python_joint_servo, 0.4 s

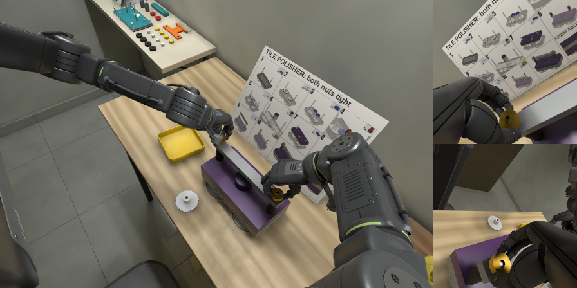R joints 60 23 -84 56 109 -73 -101, 503 -99 172, 0 0 -100, -55 83 0, 22, tips 12 22 104, 20 58 105, 5 57 105, -9 36 47, -19 35 43. L joints 39 33 -72 101 10 -77 81, 497 114 173, 0 0 -100, -98 -21 0, 22, tips 14 -22 104, 21 -57 105, 5 -57 105, -9 -36 47, -18 -35 43. Torso joints 941. Base. Camera 213 -239 724, 38 49 -79, 80 -60 0
right.servo_j([1.053, 0.408, -1.465, 0.982, 1.901, -1.279, -1.767])
right.gripper.move(0.022)
right.move_thumb(0.012, 0.022, 0.104)
right.move_index(0.020, 0.058, 0.105)
right.move_middle(0.005, 0.057, 0.105)
right.move_ring(-0.009, 0.036, 0.047)
right.move_little(-0.019, 0.035, 0.043)
left.servo_j([0.676, 0.576, -1.261, 1.768, 0.171, -1.351, 1.418])
left.gripper.move(0.022)
left.move_thumb(0.014, -0.022, 0.104)
left.move_index(0.021, -0.057, 0.105)
left.move_middle(0.005, -0.057, 0.105)
left.move_ring(-0.009, -0.036, 0.047)
left.move_little(-0.018, -0.035, 0.043)
torso.move(0.941)
base.move(0.000, 0.000, 0.000)

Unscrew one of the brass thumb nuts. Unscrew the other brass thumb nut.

right.servo_j([1.029, 0.481, -1.448, 1.099, 1.883, -1.166, -1.594])
right.gripper.move(0.025)
right.move_thumb(0.012, 0.021, 0.104)
right.move_index(0.020, 0.059, 0.105)
right.move_middle(0.005, 0.058, 0.105)
left.servo_j([0.704, 0.644, -1.292, 1.795, 0.236, -1.189, 1.251])
left.gripper.move(0.026)
left.move_thumb(0.014, -0.021, 0.104)
left.move_index(0.020, -0.059, 0.105)
left.move_middle(0.005, -0.060, 0.105)
